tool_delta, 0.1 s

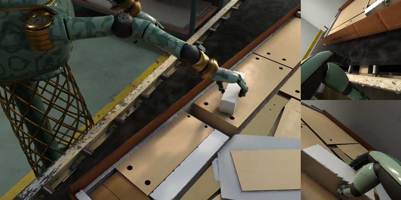R 257 582 677, 34 93 12, 87 -26 -42, 42, tips 13 10 104, 18 66 105, 3 65 105. L -11 534 921, 0 100 0, -98 0 -20, 81, tips 13 10 103, 18 -89 104, 3 -89 105. Camera 688, 0 67 74, 100 1 0

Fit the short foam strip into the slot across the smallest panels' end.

R477492490502502492485t500508500i500496500m500498500 L500500500
